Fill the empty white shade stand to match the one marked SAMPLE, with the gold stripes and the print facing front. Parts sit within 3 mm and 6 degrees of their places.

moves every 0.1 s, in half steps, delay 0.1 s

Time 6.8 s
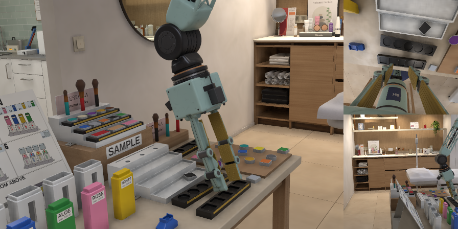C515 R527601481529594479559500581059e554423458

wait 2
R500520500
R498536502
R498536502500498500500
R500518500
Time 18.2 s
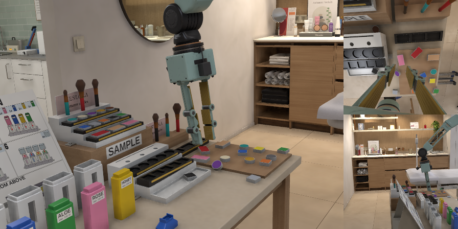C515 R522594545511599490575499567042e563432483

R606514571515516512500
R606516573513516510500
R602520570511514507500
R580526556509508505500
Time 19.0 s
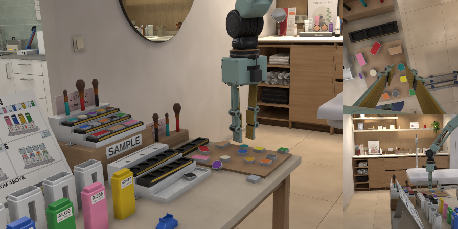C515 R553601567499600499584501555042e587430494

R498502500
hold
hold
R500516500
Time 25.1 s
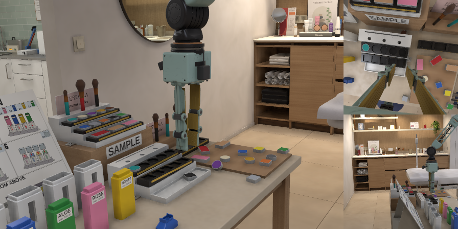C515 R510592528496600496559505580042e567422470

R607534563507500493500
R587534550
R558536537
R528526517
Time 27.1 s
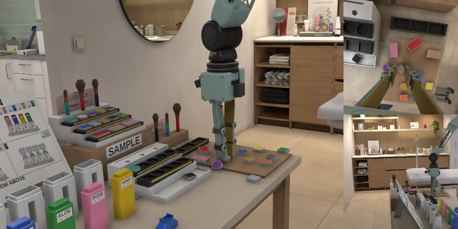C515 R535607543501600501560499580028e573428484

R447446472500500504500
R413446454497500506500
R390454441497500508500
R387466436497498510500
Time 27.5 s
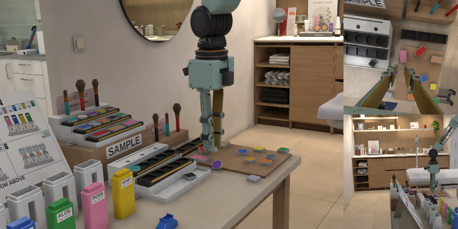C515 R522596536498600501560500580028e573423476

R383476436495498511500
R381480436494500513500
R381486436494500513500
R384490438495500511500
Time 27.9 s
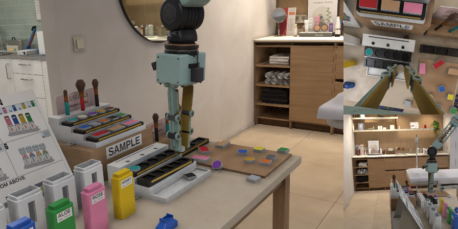C515 R498591523493600500560504580028e564422466

R400498446495500509500
R421506456497500508500
R449514472
R472518485
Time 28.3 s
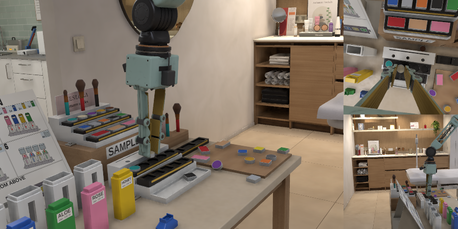C515 R480591512490599498559507580028e555424461

hold
R498506500
hold
R500502500500500502500
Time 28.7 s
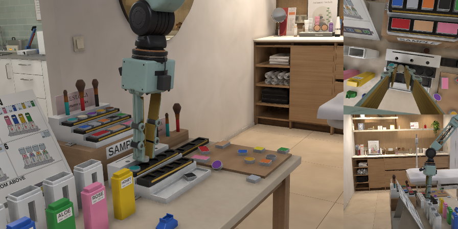C515 R477593511488599498559509580028e553425461

hold
hold
R500508500498498500500
R500514498
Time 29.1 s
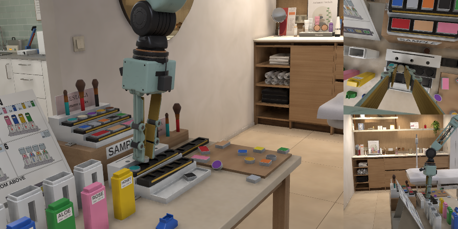C515 R477593511487599498559510580028e553425461

R500516500
R502508500
R504504500
R504502500498500498500
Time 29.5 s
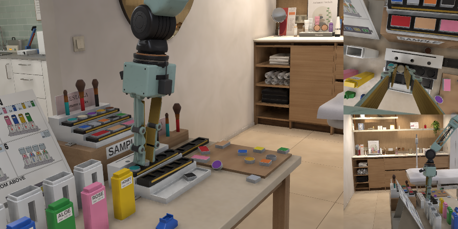C515 R478595511487599497558510580028e552427462

R500504502495500491500
R496506504490500485510
R496506502491500487508
hold
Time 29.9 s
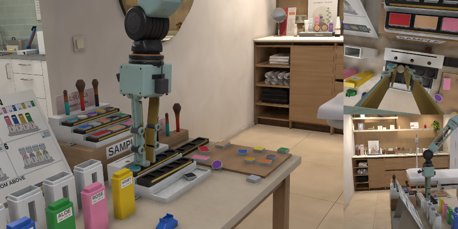C515 R477596512494600492559510580031e550429464

hold
hold
hold
R504482502500498500500
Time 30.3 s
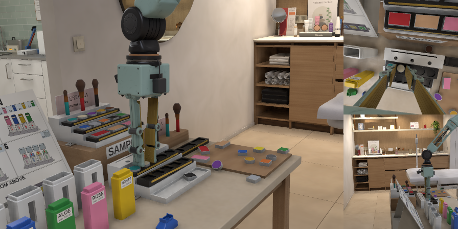C515 R477596512495600492559510580036e548430465

R515462510500496500504
R549454530502492500500
R583466548502486498500
R606482561504482498500
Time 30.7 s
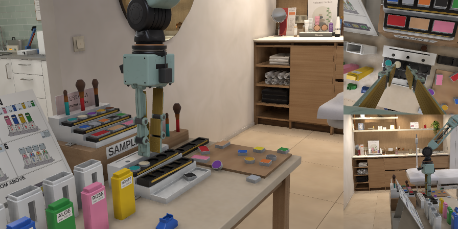C515 R484590515495600493556509582040e553427464

R611496563504480498500
R611510565504478496500
R611516565507478495500
R609520565507478495500
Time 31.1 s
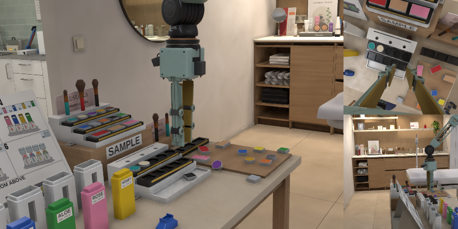C515 R506589529495600494543507590040e565423469

R612520561507478495500
R611522565507478495500
R611524563507478493500
R609528563507480493500
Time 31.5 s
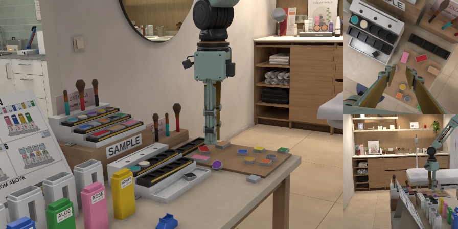C515 R528593542497600497528504596040e575422476

R604532561507482495500
R585532548505488495500
R559532533
R528524517
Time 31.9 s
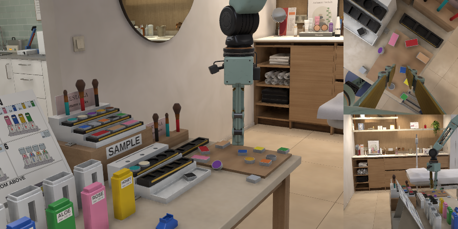C515 R547599553498600499518501598040e584424485

R509512505
R500504500
hold
hold
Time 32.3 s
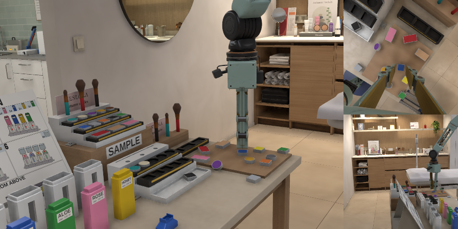C515 R549602554500600500518500598040e584426488

hold
R500516500
R500532502
R500534502
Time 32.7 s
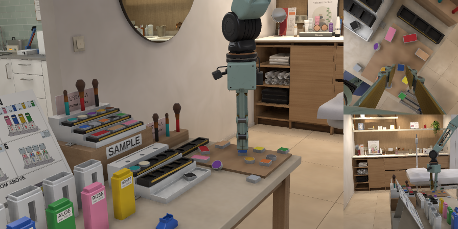C515 R550603554500600500518500598040e584426488

R500518502502500500476
R502504500
hold
hold
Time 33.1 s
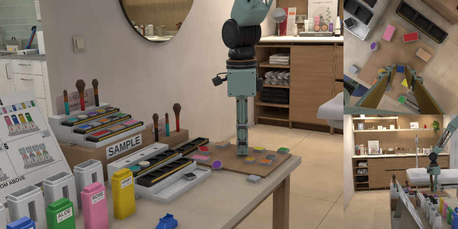C515 R550607555500600501518499598029e582429491

hold
hold
R498498498
R489484491
R476470481500502502500
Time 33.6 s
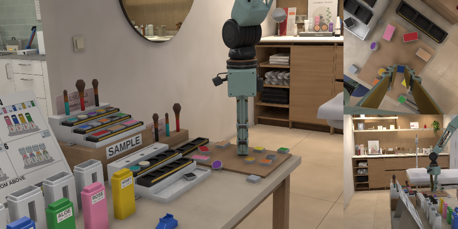C515 R550607554500600501518499598027e582428490

R449462458500508502500
R423466435498514504500
R407474421496518504500
R405478420495518507500
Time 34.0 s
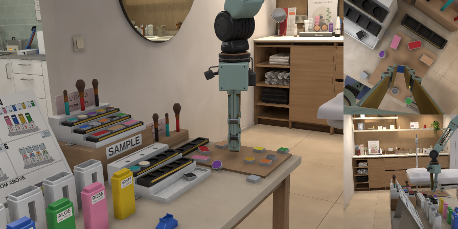C515 R540601546499600501523499597027e580424482

R403484420495520509500
R405484420495522509500
R403486418493522509500
R403488418493520509500
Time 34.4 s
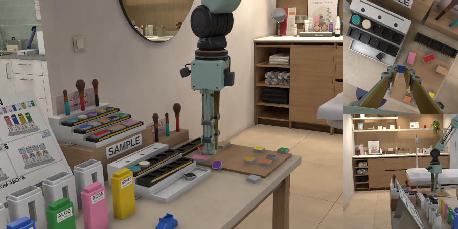C515 R521597530496600501537501593027e572421471

R403490418493520511500
R403492420493520509500
R403494420493520509500
R404498422493518509500
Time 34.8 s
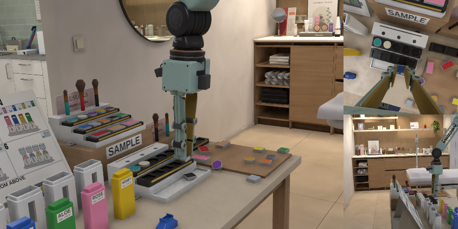C515 R501594513492600499550505586027e564420462

R419502432495512507500
R436506446495508507500
R458512467
R476514481
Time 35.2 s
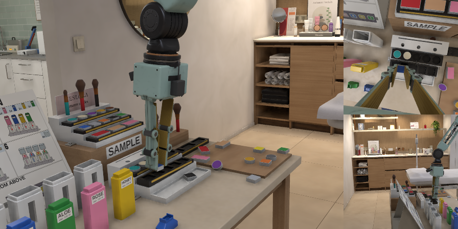C515 R484594499489599498558508581027e556421454

R491512495
hold
hold
R500500500
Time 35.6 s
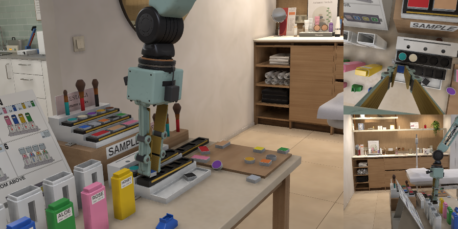C515 R481597497487599497559510580027e554422455

hold
R500506500
R500512500500500498500
R500514500
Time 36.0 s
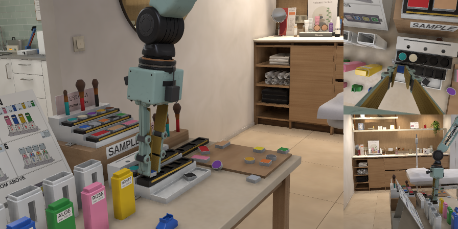C515 R481597496487599497559510580027e554422455

R500514500
R504514500
hold
R502518502495500493500
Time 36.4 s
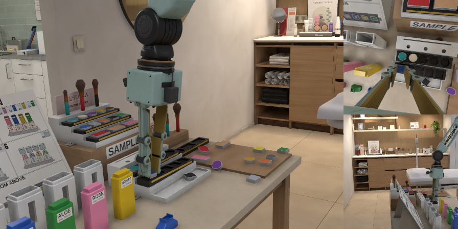C515 R481597497488599497559510580027e553423455

R498522502490500485510
R498522502489498487507
hold
hold
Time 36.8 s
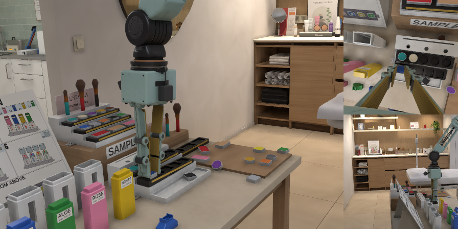C515 R481599497495600491559510580032e549426458

hold
hold
R510490501500498500500
R524472503500490500506
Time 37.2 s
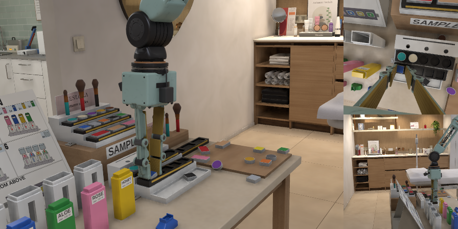C515 R481599497494600492559510580034e549426458

R559466509502470502500
R591476515504450502500
R605492516506440501500
R597500515506436501500
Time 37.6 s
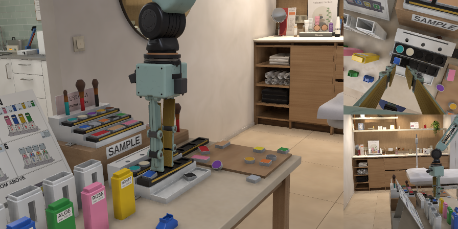C515 R492594499494600493542509590040e558421457

R591506513506436499500
R589508512506438497500
R587508512508438497500
R585510514507436495500
